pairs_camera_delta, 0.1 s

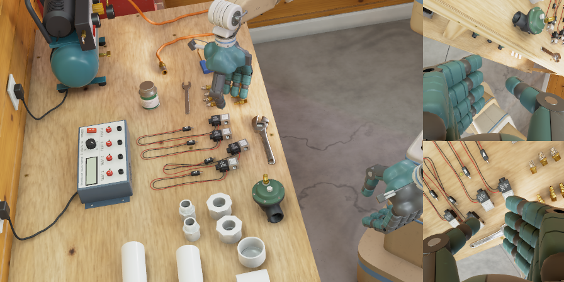R 43 -139 2051, 2 77 64, 41 -59 69, 42, tips 0 -37 180, 43 30 183, 14 30 183, -14 30 183, -43 30 183. L 401 151 1685, -37 37 85, -43 -88 20, 38, tips 0 35 180, 43 -29 183, 14 -29 183, -14 -29 183, -43 -29 183. Camera 2359, -11 -72 -69

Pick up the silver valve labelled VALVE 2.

R: position x=+6 y=+21 z=-10 rotation rx=+0.2 ry=-8.4 rz=-8.8 grip=-8 thumb thumb_x=+0 thumb_y=+8 thumb_z=-2 index index_x=+0 index_y=-3 index_z=-1 middle middle_x=+0 middle_y=-3 middle_z=-1 ring ring_x=+0 ring_y=-3 ring_z=-1 little little_x=+0 little_y=-3 little_z=-1 | L: position x=-16 y=-14 z=+6 rotation rx=+2.1 ry=-1.8 rz=+3.7 grip=-3 thumb thumb_x=+0 thumb_y=-4 thumb_z=-1 index index_x=+0 index_y=+1 index_z=+0 middle middle_x=+0 middle_y=+1 middle_z=+0 ring ring_x=+0 ring_y=+1 ring_z=+0 little little_x=+0 little_y=+1 little_z=+0
